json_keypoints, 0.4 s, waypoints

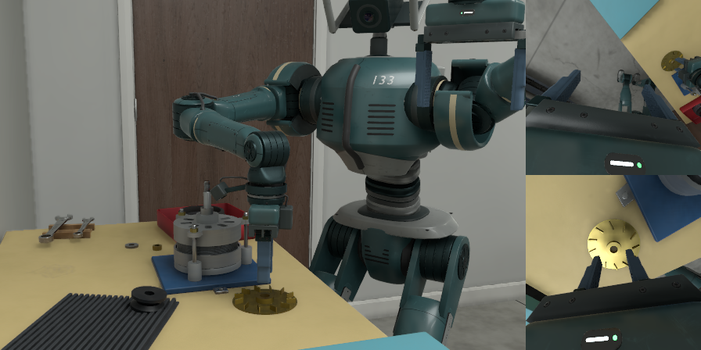R 467 29 57, 1 0 -100, -83 -55 -1, 44. L 455 352 356, 0 0 -100, 0 -100 0, 110. Base. Camera 1206 612 381, -77 -61 -17, -62 78 1
{"right": {"points": [466.1, 28.9, 176.6, 494.0, 46.3, 56.9, 440.9, 11.2, 56.4]}, "left": {"points": [454.8, 352.3, 476.3, 454.9, 287.2, 356.3, 454.7, 417.2, 356.2]}, "base": [0.0, 0.0, 0.000]}

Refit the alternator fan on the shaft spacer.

{"right": {"points": [466.3, 27.9, 135.0, 494.1, 45.3, 15.3, 441.0, 10.2, 14.7]}, "left": {"points": [454.9, 352.3, 476.2, 455.0, 287.2, 356.2, 454.9, 417.2, 356.1]}, "base": [-0.1, 0.0, 0.000]}
